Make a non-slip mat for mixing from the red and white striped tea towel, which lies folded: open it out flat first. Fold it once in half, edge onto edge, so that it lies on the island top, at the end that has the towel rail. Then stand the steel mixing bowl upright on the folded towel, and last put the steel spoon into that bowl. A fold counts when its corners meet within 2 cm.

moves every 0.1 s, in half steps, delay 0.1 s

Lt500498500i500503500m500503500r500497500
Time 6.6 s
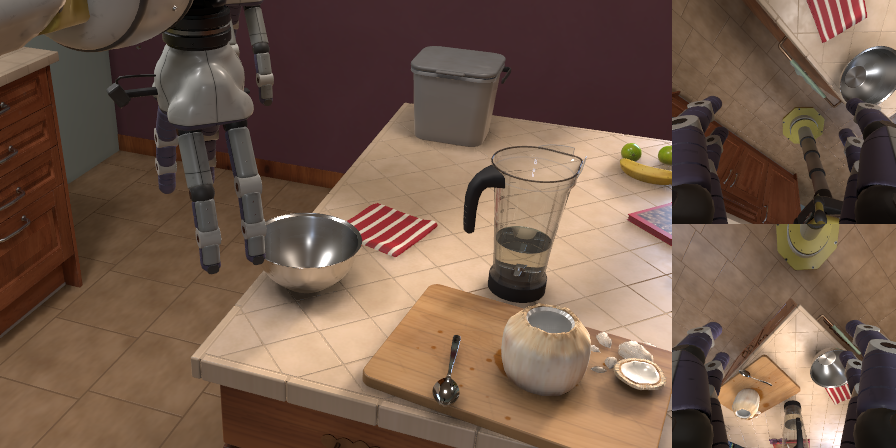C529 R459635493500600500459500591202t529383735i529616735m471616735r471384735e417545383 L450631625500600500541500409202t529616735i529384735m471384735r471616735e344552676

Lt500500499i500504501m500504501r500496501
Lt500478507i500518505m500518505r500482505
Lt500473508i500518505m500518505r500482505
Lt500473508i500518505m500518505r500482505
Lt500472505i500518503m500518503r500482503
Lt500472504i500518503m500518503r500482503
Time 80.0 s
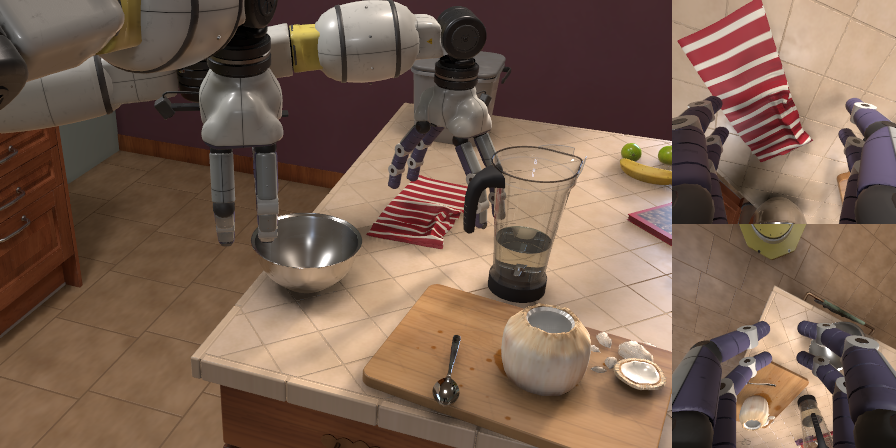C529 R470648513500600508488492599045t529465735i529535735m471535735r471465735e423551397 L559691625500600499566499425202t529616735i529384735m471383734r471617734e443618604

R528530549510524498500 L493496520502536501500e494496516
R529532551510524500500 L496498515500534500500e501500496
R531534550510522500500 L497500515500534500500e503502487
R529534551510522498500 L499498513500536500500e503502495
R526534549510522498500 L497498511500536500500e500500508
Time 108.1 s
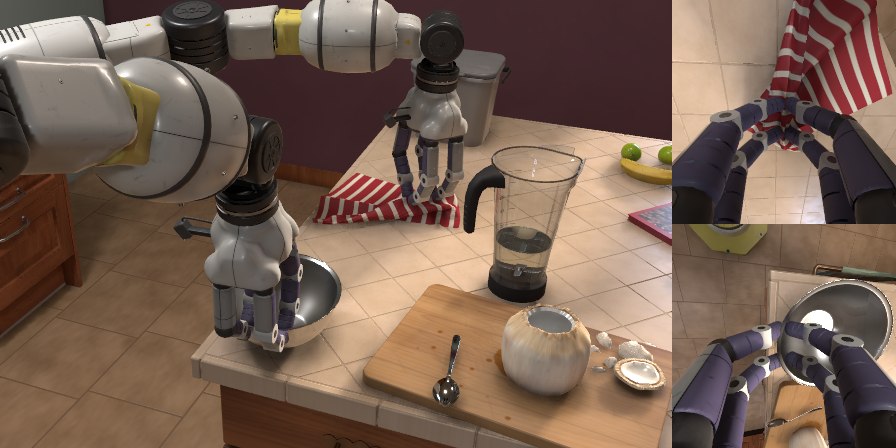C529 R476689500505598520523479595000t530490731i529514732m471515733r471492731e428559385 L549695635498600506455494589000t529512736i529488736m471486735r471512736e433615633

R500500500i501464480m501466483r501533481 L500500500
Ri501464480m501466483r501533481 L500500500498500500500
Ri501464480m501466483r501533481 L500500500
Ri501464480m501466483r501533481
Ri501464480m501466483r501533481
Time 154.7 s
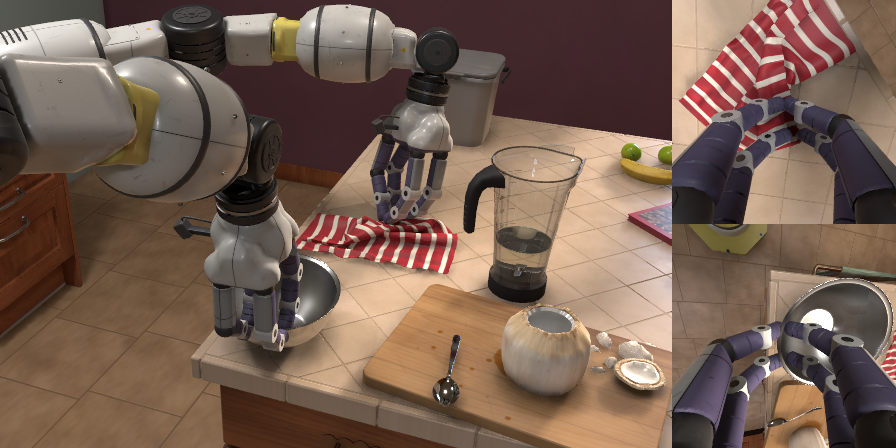C529 R476688500505598520523479595000t530490731i529514732m471516733r471493730e428559385 L535700620482597485447503585000t530509735i529490736m471505729r471534732e433619635

Ri502464480m502462478r502529485 Lt500487495r500497499
Rt498519490i502464480m502462478r502529485 Lt500488495i500518493m500500501r500501500
Ri502464480m502462478r502529485 Lt500491497i500513495m500495503r500505501
Ri502464480m502462478r502529485 L500500500t500492497i500512495m500494503r500506501
Ri502465480m502462478r502529485 Lr500505501
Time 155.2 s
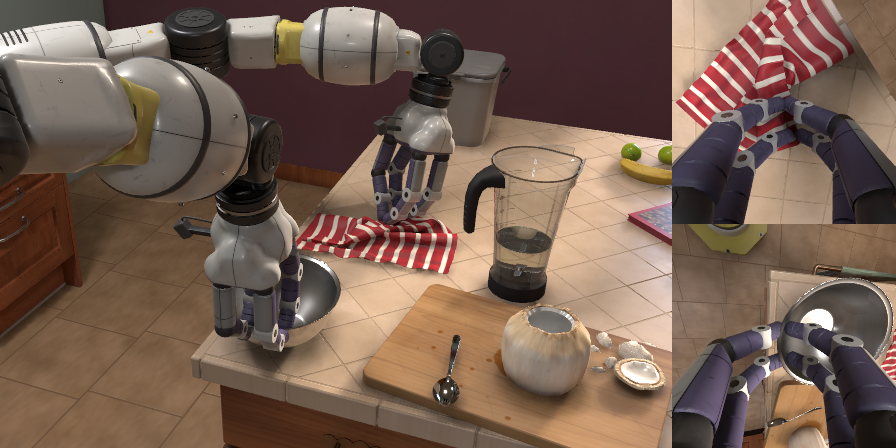C529 R476688500505598520523479595000t530490731i529513732m471516733r471493730e428559385 L535700619480597486447502585000t530510736i529489736m471504731r471536732e434619633

Ri502465480m502461478r502529485
Ri502465480m502461478r502529485
Ri502465480m502461478r502529485
Ri502465480m502461478r502529485
Ri502465480m502461477r502529485
Ri502465480m502461477r502529485
Ri502465480m502461477r502529485
Ri502465480m502461478r502529486
Ri502465480m502461478r502528486
Ri502465480m502461478r502528486 L500498500t500496497i500508496m500495501
Ri502465480m502461477r502528486 L500492500t500510499i500493498m500480503r500500501
Ri502465480m502461477r502528486 L500488500t500521498i500478498m500466503
Ri502465480m502461477r502528486 L499486502t500518499i500473499m500467502r500500501
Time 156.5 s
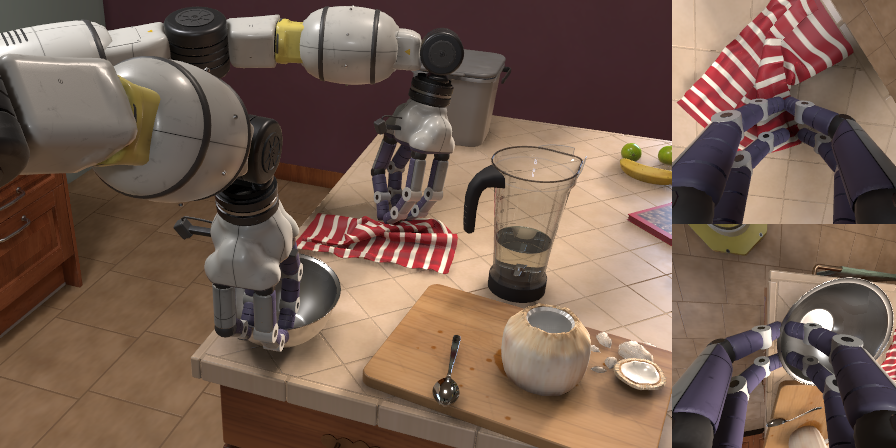C529 R476688500505598520523479595000t530490731i529513732m471516733r471493730e428559384 L535699619480597486447502585000t530512735i529489735m471496732r471538733e434618633

Ri502465480m502461477r502528486 L497490503501500498500t500518500
Ri502465480m502461477r502528486 L495494505m500490500
Ri502465480m502461477r502528486 L495498505501500498500
Ri502465480m502461477r502528486 L497500505501500498500t500502500
Ri502465480m502461477r502528486 L495500505501500498500
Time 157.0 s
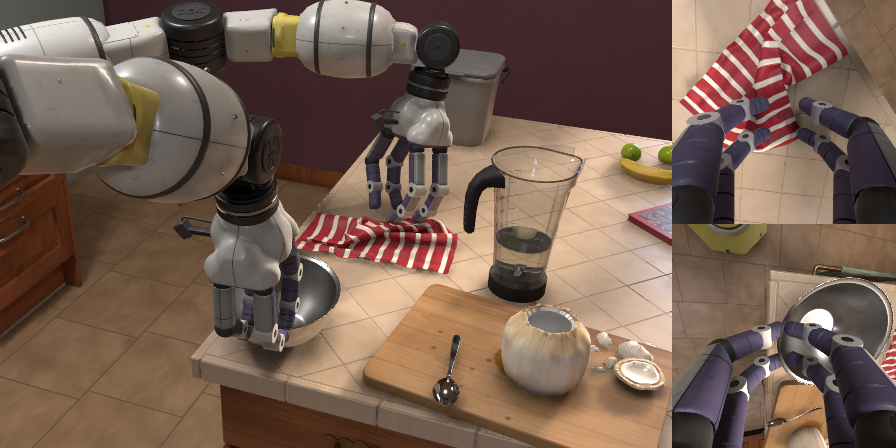C529 R476688500505598520523479595000t530490731i529513732m471516733r471493730e428559384 L534697620482598487447502585049t530537735i529462734m471463734r471538734e432616637

Ri502465480m502461477r502528486 L496500507501500498500
Ri502465480m502461477r502528486 L496500507501500498500
Ri502465480m502461477r502528486 L497500505501500498500
Ri502465480m502461477r502528486 L497498505501500498500
Ri502465480m502461477r502528487 L495498505
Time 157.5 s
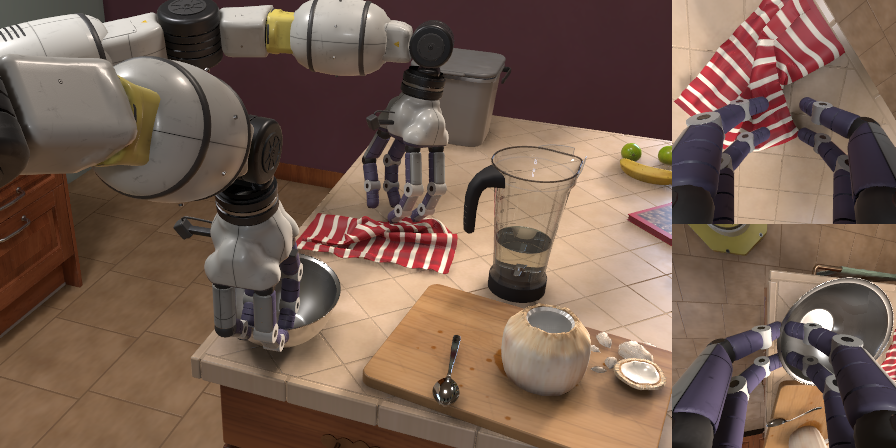C529 R476688500505598520523479595000t530490731i529513732m471516733r471493730e428559384 L533697622485598490447501585050t530537735i529462734m471462734r471538734e428615642

Ri502465480m502461477r502527487 L495500505501500498500
Ri502465480m502461477r502527487
Ri502465480m502461477r502527487
Ri502465480m502461477r502527487 L500500500
Rt498520490i502465480m502461477r502527487
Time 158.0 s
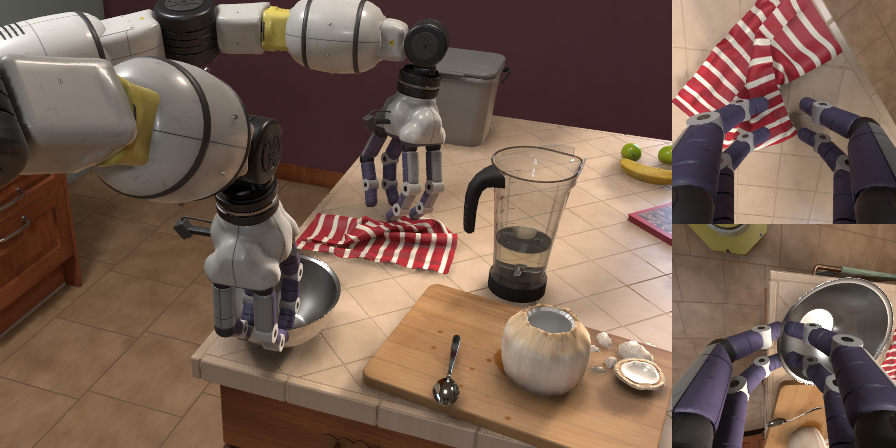C529 R476688500505598520523479595000t530490731i529513732m471516733r471493730e428559384 L533697623486599491447501585050t530537735i529462734m471462734r471538734e427614644

Ri502465480m502460477r502527487
Ri502465480m502460477r502527487
Ri502465480m502460477r502527487 L500504502
Ri502465480m502460477r502527487 L499508502
Ri502465480m502460477r502527487 L499514502
Ri502465480m502460477r502527487 L499516502
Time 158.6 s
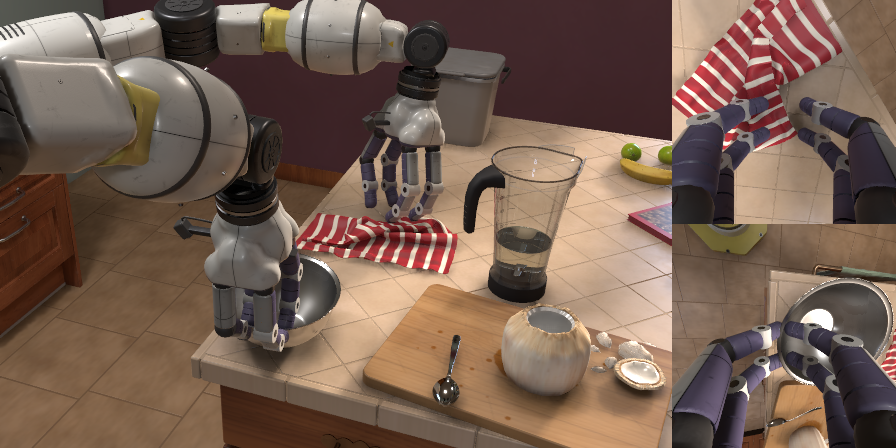C529 R476688500505598520523479595000t530490731i529513732m471516733r471493730e428559384 L532698623486599490447501585050t530537735i529462734m471462734r471538734e427615645

Ri502465480m502460476r502527487 L499514502
Ri502465480m502460476r502527487 L500510502
Ri502465480m502460476r502527487
Ri502465480m502460476r502527487
Ri502465480m502460476r502527487 Lr500499501
Ri502465480m502460476r502527487
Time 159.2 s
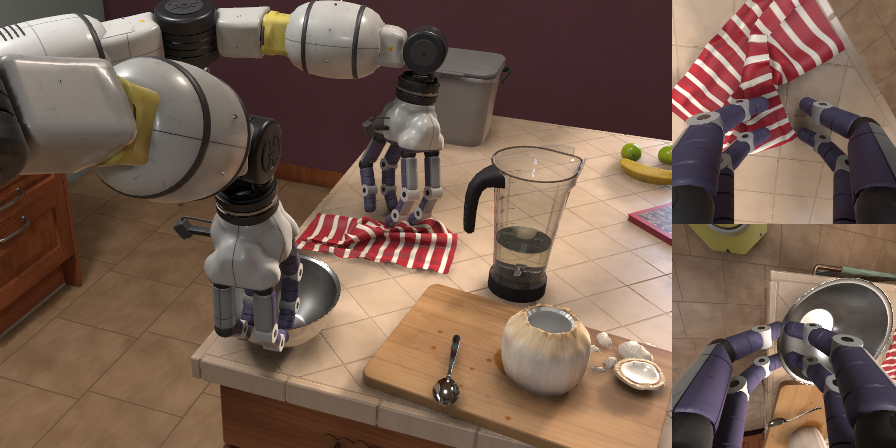C529 R476688500505598520523479595000t530490731i529513732m471516733r471493730e428559385 L532700624486599491447501585050t530537735i529462734m471462734r471538734e427616645

Ri502465480m502460476r502527487 Lt500499500i500501500m500501500r500500501
Ri502465480m502460476r502526487 Lt500495500i500504500m500505500r500495500
Ri502465480m502460476r502526488 L501504496
Ri502465480m502460476r502526488 L504504493t500495500i500504500m500505500r500495500
Ri502465480m502460476r502526488 L504504493t500495500i500504500m500505500r500495500
Ri502465480m502460476r502526488 L504502493t500495500i500504500m500505500r500495500
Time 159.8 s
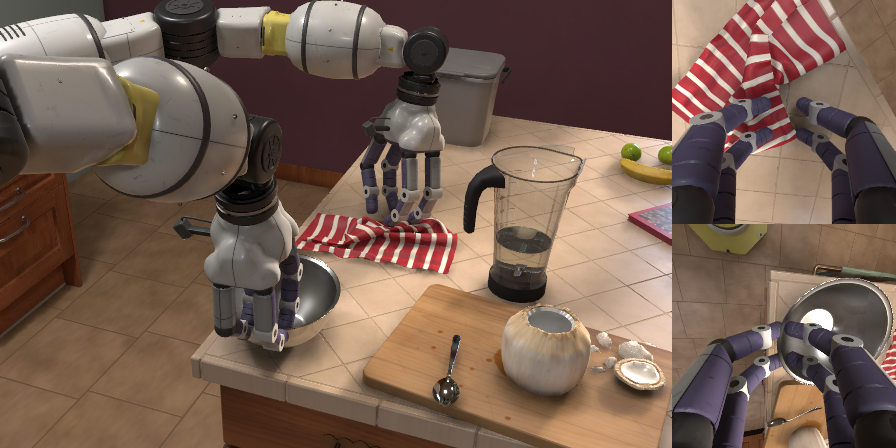C529 R476688500505598520523479595000t530490731i529513732m471515733r471493730e428559385 L533700623486599491447500585040t530532734i529466734m471468734r471535734e427616645

Ri502465480m502460476r502526488 L504502493t500495500i500504500m500505500r500495500
Ri502465480m502460476r502526488 L504502493t500495500i500504500m500505500r500495500
Ri502465480m502460476r502526488 L503502495t500495500i500504500m500505500r500495500
Ri502465480m502460476r502526488 L503502495t500495500i500504500m500505500r500495500
Ri502465480m502460476r502526488 L504502493t500495500i500504500m500505500r500495500
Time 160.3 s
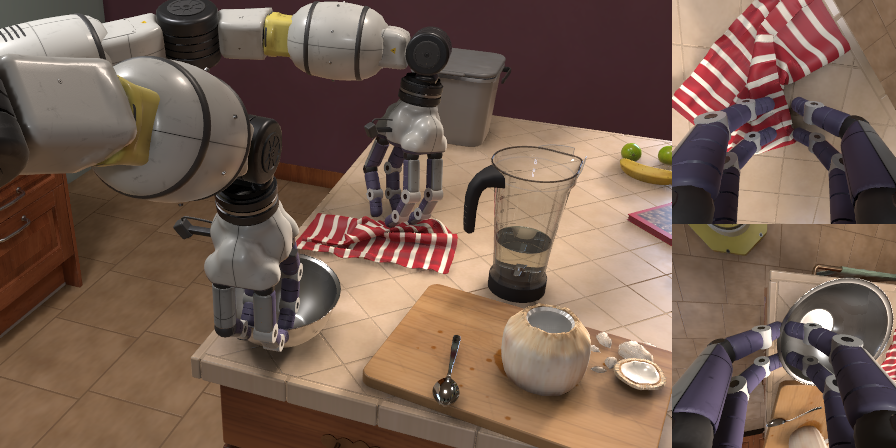C529 R476688500505598520523479595000t530490731i529513732m471515733r471493730e428559384 L534700622486599491447501585025t530523734i529472734m471475734r471528734e428616643

Ri502465480m502460476r502526488 L504502493t500495500i500504500m500505500r500495500
Ri502465480m502460476r502526488 L504502493t500495500i500504500m500505500r500495500
Ri502465480m502460476r502526488 L505502495t500495500i500504500m500505500r500495500
Ri502465480m502460475r502526488 L504502493t500495500i500504500m500505500r500495500
Ri502465480m502460475r502526488 L503502495t500495500i500504500m500505500r500495500
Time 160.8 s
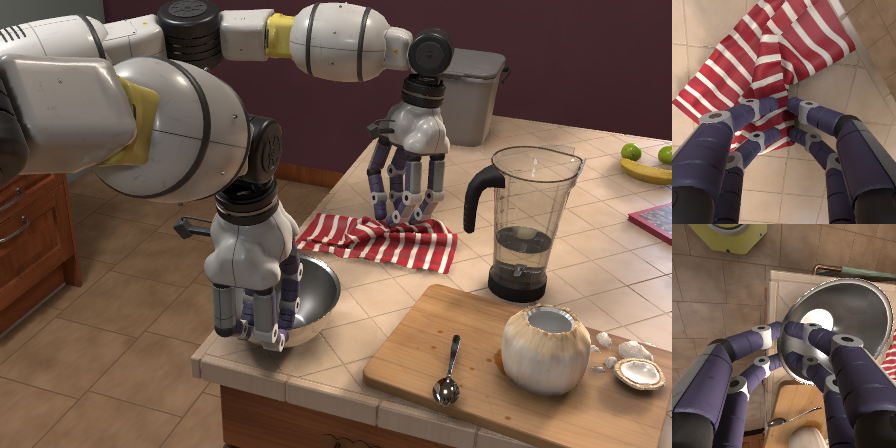C529 R476688500505598520523479595000t530490731i529513732m471515733r471493730e428559384 L535700620486599491447501585011t530515734i529478734m471483734r471522734e429616641

Ri502465481m502460476r502526489 L503502495t500495500i500504500m500505500r500495500
Ri502465480m502460476r502526488 Lt500495500i500504500m500505500r500495500
Ri502465480m502460476r502526488 Lt500495500i500504500m500505500r500495500
Ri502465480m502460476r502526488 Lt500495500i500504500m500505500r500495500
Ri502465480m502460476r502526488 Li500504500m500505500r500495500
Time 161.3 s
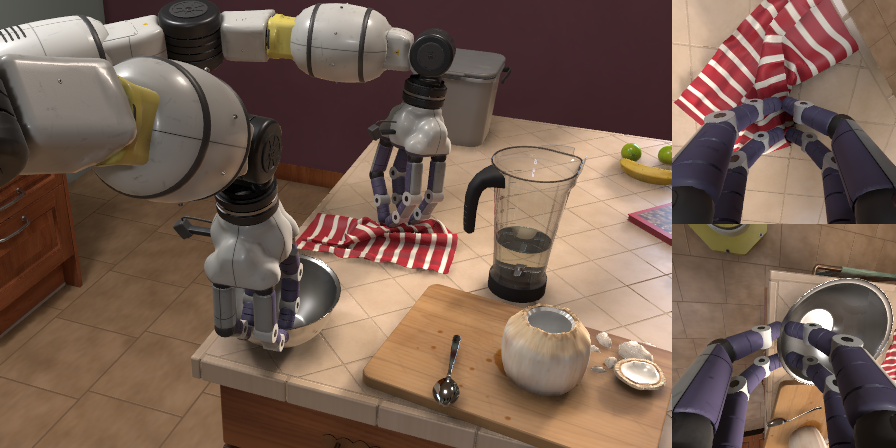C529 R476688500505598520523479595000t530489731i529513732m471515733r471492730e428559384 L535700619486599491447501585000t530507735i529484735m471490735r471515735e430616640

Ri502465480m502460476r502526488 Li500505500m500505500r500494500
Ri502465480m502460476r502526488 L500498500500502500500i500506499m500505499r500493499
Ri502465481m502460476r502525489 L500494498503502497500i500507499m500502499r500498499
Ri502465481m502460476r502525489 L502482493506502492500i500507499
Ri502465481m502460476r502525489 L505466486512506491500i500507499m500503498
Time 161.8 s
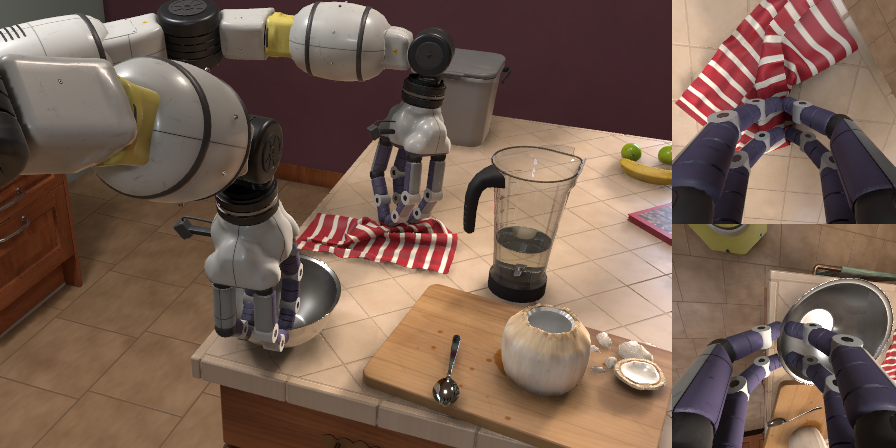C529 R476688500505598520523479595000t530489731i529513732m471515733r471492730e428559384 L535699618488599493448500586000t530507736i529486736m471490736r471515736e429616641

Ri502465481m502460476r502525489 L506464484515510492500i500508499
Rt499521489i502465480m502460475r502525488 L506476484514510497500i500505498m500504498r500496498
Ri502465480m502460475r502525488 L506488490508508498500t500493497i500509496m500509497r500491497
Ri502465481m502460476r502525489 Lt500489495i500514493m500514494r500486494
Ri502465480m502460476r502525489 Lt500487494i500517492m500517493r500483493
